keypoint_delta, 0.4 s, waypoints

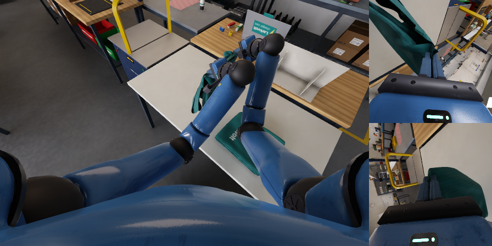R 260 423 648, -18 61 77, 48 74 -47, 6. L 118 424 501, -23 62 75, -48 -74 47, 7. Base. Head 0 60. Camera 845, 0 87 50, 100 0 0

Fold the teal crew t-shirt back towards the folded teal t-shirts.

R501500499502502498498495502 L501499498502504499498497503 B530513500
